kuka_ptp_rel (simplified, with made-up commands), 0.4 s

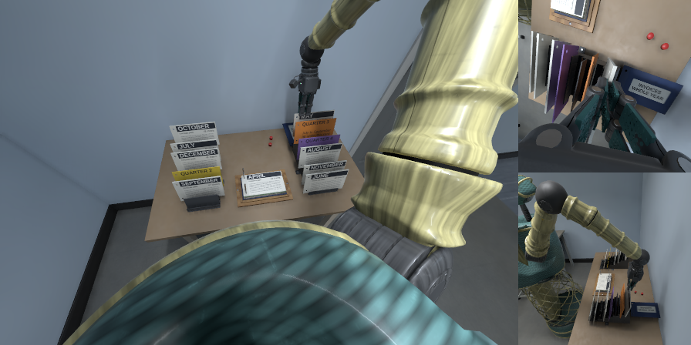R joints 150 32 -15 101 -24 -56 -81, 609 -558 990, -23 8 -97, 91 -34 -24, 4. Torso joints 637. Base. Head -30 54. Camera 114 -37 1476, 51 -29 -81, -50 -87 0

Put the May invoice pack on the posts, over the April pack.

PTP_REL {A1 1.81, A2 -0.83, A3 0.26, A4 -1.33, A5 0.71, A6 -3.20, A7 -0.22}
GRIP(0.0)
